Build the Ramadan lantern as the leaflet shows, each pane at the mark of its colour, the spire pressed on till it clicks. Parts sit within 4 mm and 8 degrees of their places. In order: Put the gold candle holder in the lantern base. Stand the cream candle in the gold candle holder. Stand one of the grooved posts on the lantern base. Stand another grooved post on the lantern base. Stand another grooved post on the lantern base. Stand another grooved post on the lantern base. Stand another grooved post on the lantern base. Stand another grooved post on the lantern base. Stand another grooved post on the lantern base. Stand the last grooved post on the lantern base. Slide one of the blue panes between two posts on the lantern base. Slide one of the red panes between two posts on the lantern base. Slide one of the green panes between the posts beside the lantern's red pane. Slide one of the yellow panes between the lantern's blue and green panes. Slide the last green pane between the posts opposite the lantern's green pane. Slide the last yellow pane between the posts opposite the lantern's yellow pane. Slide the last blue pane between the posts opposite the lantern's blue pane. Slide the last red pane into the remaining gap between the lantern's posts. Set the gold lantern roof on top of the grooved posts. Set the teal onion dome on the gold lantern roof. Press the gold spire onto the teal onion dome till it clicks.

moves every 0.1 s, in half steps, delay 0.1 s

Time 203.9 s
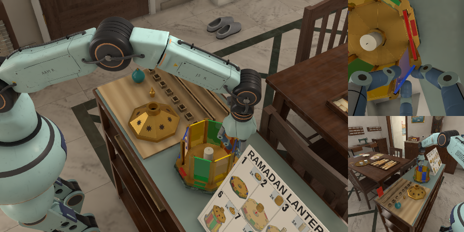C548 R545723426500600502595500468017t500483646i514508646m486508646e462635436

R491456531
R483464564498496501500
R476476595498490501500
R470486615500484500500
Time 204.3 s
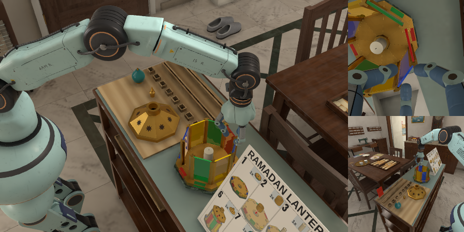C548 R543715436500600501596500471029t500477646i519511646m480511646e458627443

R469490621500480500500
R467492622500476500500
R467496622500474500500
R467498622501474502500
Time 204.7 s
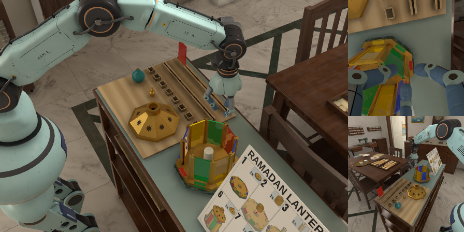C548 R536713459501600501599499484030t500477646i520511646m480511646e454622452

R469498622501474502500
R468500623500474500500
R468500623500474500500
R468502623500474500500
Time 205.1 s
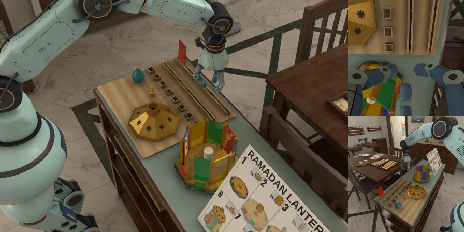C548 R528713490500600500600500506030t500477646i520511646m480511646e450620468

R468504623500474500500
R468504623501474502500
R469504621501474502500
R469508621502474499500
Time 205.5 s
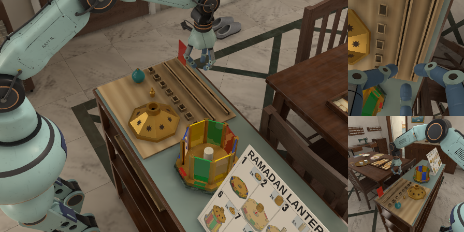C548 R522713513500600500597500523030t500477646i520511646m480511646e448623478

R467510622502474499500
R468510623500476500500
R470512620500478500500
R473516607500484500500
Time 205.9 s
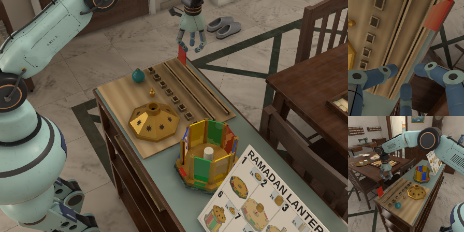C548 R515715540500600499591500541030t500477646i520511646m480511646e446632491

R477518588501490502500
R482520563
R489522541502498499500
R495522522
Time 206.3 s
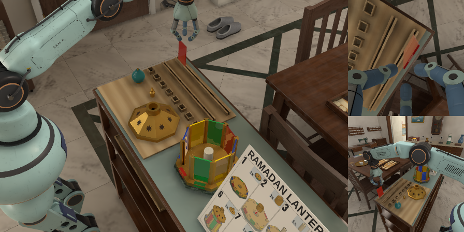C548 R509719559499600499587501549030t500477646i520511646m480511646e445647502

R499522507
R500518500
R502514499
hold
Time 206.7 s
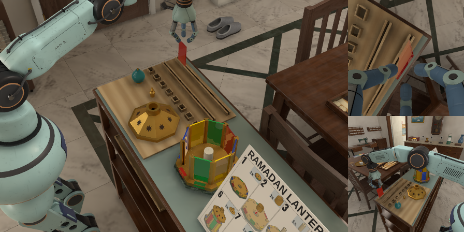C548 R509723562500600499587500550030t500477646i520511646m480511646e445650504

hold
hold
hold
R500518500
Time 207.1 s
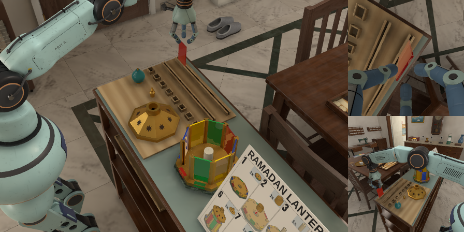C548 R509724562500600500587500550030t500477646i520511646m480511646e445651504

R498536501t500504500i496498500m504498500
R498538501
R499528498t500504500m504498500
Rt500503499i496498498m504498498
